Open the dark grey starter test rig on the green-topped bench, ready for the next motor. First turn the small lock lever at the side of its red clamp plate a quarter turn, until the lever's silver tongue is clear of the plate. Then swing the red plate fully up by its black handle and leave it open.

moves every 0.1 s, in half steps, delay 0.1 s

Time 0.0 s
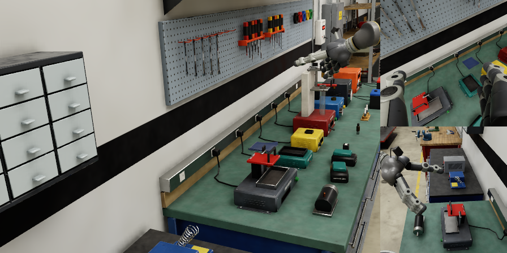C517 R620573678438548562578529555152t500408676i530590678m500590678r470590678e726493575

hold
R497520495501498494500
R492554488501494487500
R486582483503492482500
R483596480503490479500
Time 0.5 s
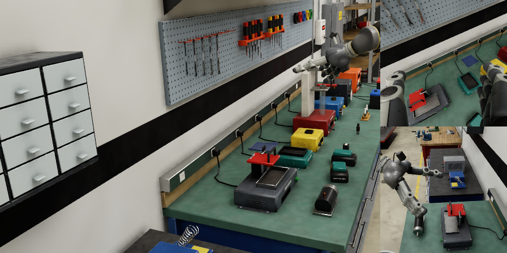C517 R619581676439551561578524558152t500408676i530590678m500590678r470590678e723493576

R484602479503488479500
R485604476504488481500
R485606476504488483500
R485604476502486485500
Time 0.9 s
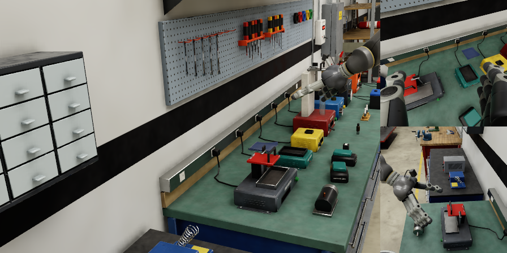C517 R616604671443559557575510565152t500408676i530590678m500590678r470590678e710495582

R485604476500484486500
R487602475501482487500
R489592479502484492500
R489572483502488496500
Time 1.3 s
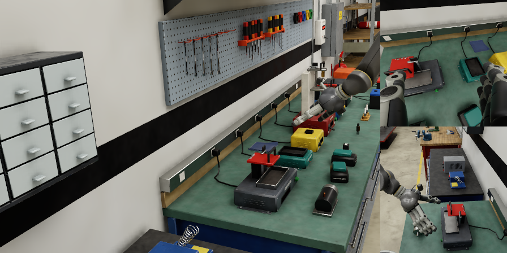C517 R612627666442564551567501574152t500408676i530590678m500590678r470590678e694501590

R495544489501492497500
R500516496
R502502499500498500500
hold
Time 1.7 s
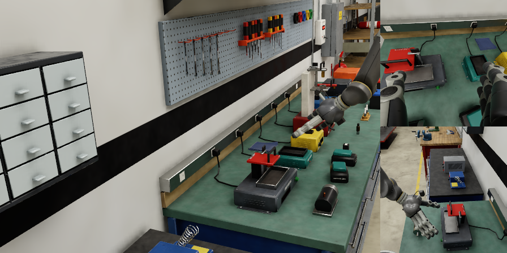C517 R611635664441564549564500577152t500408676i530590678m500590678r470590678e687505595

hold
R485502510
R465506523499502498500
R444516536495502496500
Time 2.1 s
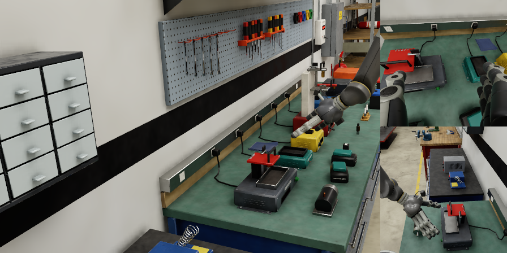C517 R609635666441564549563500577152t500408676i530590678m500590678r470590678e686505596

R433528543494500494500
R430536543
R433544536498500497500
R441548523
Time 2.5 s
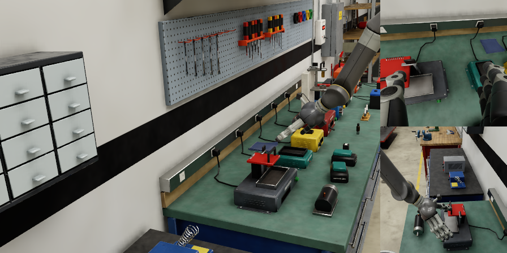C517 R595642675443568547564500577152t500408676i530590678m500590678r470590678e676513602

R455544515499500498500
R468532509499500498500
R475516506
R479504504
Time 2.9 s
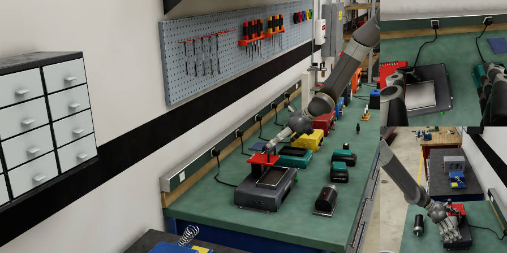C517 R585651678445570546564500577152t500408676i530590678m500590678r470590678e667522606

R478502502
R475500509
R475500513
R484498520
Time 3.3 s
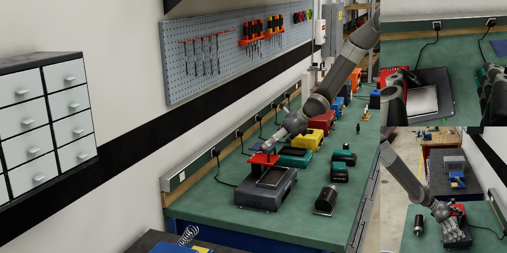C517 R580651679444569545563500578152t500407676i530590678m500590678r470590678e664525607

R491500523
R496498519
R501498509t500502501
R505490492501500502500
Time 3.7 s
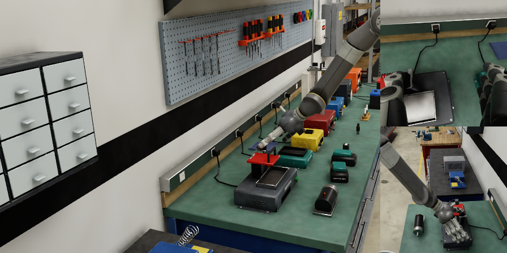C517 R578651682444569545563500577152t500405675i530590678m500590678r470590678e664527609

R507476474502498503500t500504502
R521464458505496504500
R540458451507494507500t500501500
R555470446506492510500
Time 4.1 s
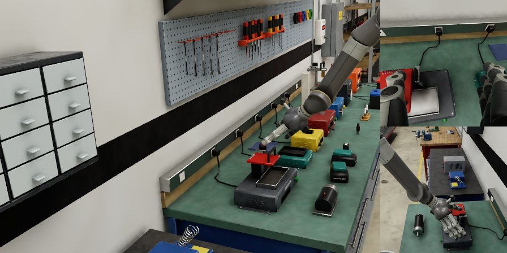C517 R581645676441567546561500579152t500408676i530590678m500590678r470590678e666522605

R562492441506490510500
R550516444506492510500t500499500
R530538450505494508500
R514538467503494505500
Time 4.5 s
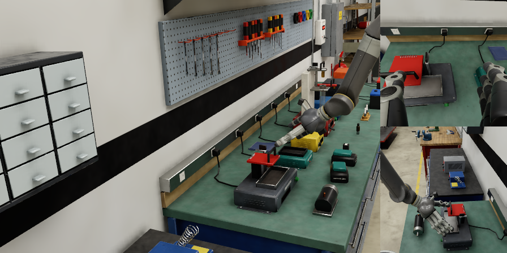C517 R593644664434559546557500582152t500407676i530590678m500590678r470590678e673515602

R506520487
hold
hold
R498502501
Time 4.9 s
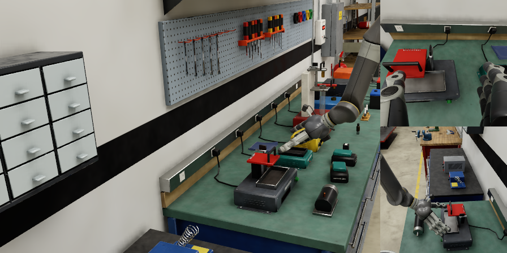C517 R594648661432558545555500583152t500407676i530590678m500590678r470590678e671518604

R485516507501500502500
R475530513503500505500
R472528516
R475516513
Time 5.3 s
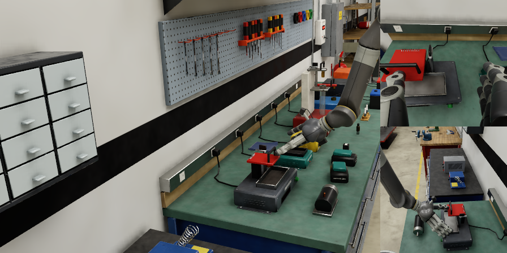C517 R590653663431556546555500584152t500407676i530590678m500590678r470590678e667521606

R482494509
R487478506498500497500
R484466508494500490500
R477454512490502488500
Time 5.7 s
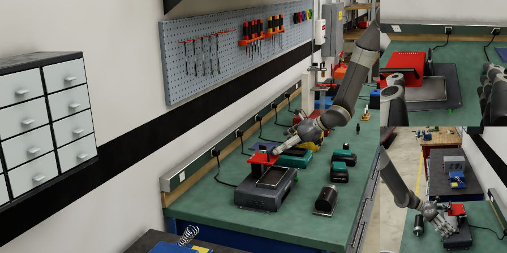C517 R587652665432559545554499584152t500408676i530590678m500590678r470590678e666523606

R470446517487502487500
R469454518485504484500
R464460518485502481500
R462462519484502479500t500500499
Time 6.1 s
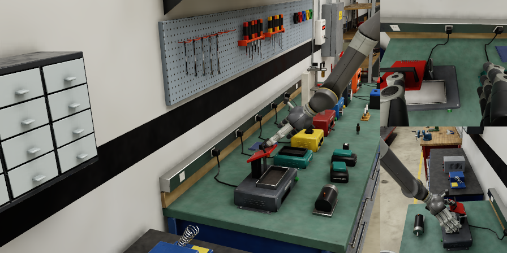C517 R581642668440570540555499584152t500408676i530590678m500590678r470590678e671517604

R460466523484502479500t500499499
R457472525484500479500
R457478525484500479500
R457484525484500479500
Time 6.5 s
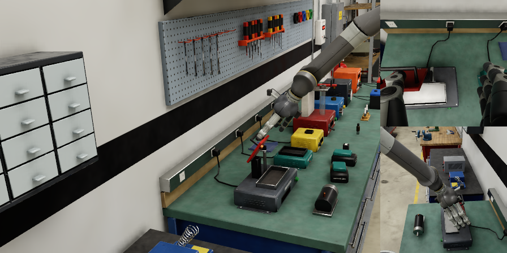C517 R572636673453583531555499584152t500408676i530590678m500590678r470590678e672519609

R457490523484500479500
R461498520485502481500
R467502519489502483500
R472504516491500487500
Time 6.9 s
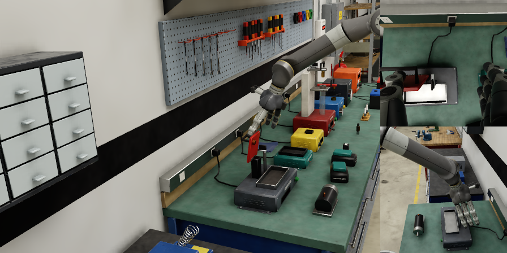C517 R564635678467592522555500583152t500407676i530590678m500590678r470590678e665529615

R479504511494500490500
R485504510496502493500
R492502505
hold
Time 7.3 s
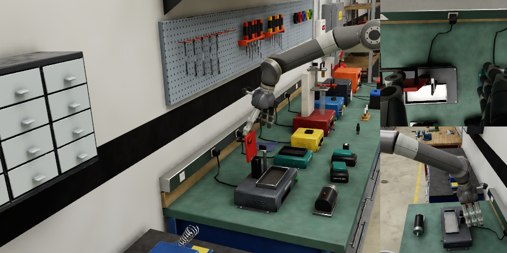C517 R559635680474595518555500583152t500407675i530590678m500590678r470590678e658540618

hold
R500492500
R496482500
R494466502503500505500
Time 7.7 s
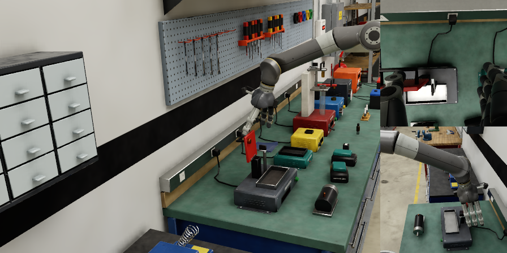C517 R559634680473595518556500583152t500407675i530590678m500590678r470590678e658540618

R497452502505500508500e522470498
R505432497510500515500
R516422492514500522500
R535422480517500527500
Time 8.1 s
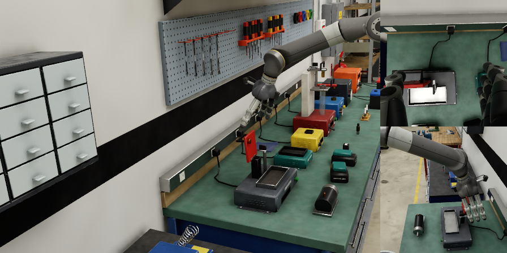C517 R559622680465591523556500583152t500407675i530590678m500590678r470590678e663533617

R551430472517500527500
R556442469516500525500
R554456470515500524500
R538476478510500515500
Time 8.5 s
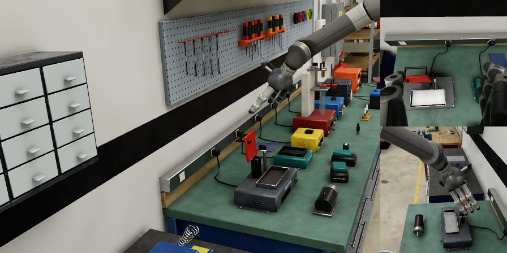C517 R569608675448578534555500583152t500407675i530590678m500590678r470590678e679513606

R515492490
hold
hold
hold
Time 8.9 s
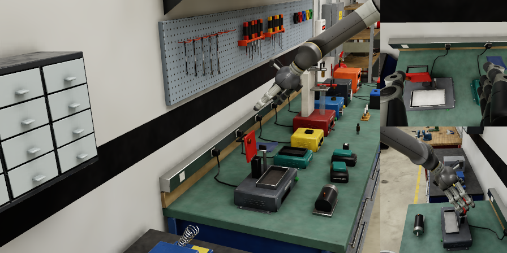C517 R572606673444575537555500583152t500407675i530590678m500590678r470590678e685508602

hold
hold
R501500502
hold
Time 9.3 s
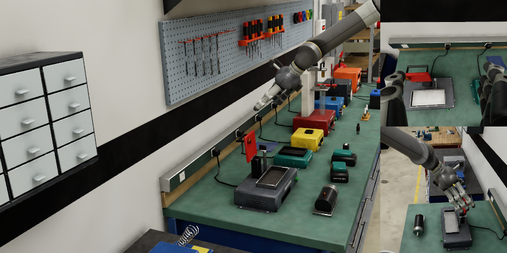C517 R572606673445575537555500583152t500407675i530590678m500590678r470590678e685508602

hold
hold
hold
hold
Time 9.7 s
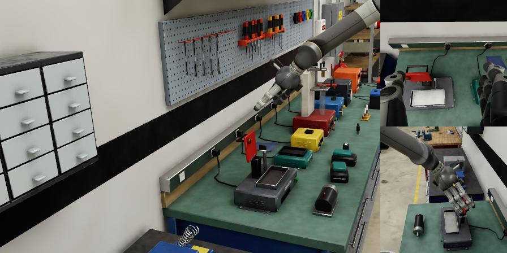C517 R573606673445575537555500583152t500407675i530590678m500590678r470590678e685508602

hold
hold
hold
hold
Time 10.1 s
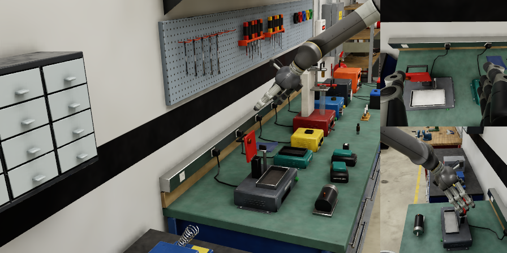C517 R573606673445575537555500583152t500407675i530590678m500590678r470590678e685508602

hold
hold
hold
hold
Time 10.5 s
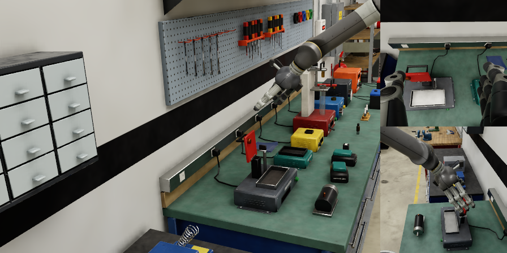C517 R573606673445575537555500583152t500407675i530590678m500590678r470590678e685508602

done
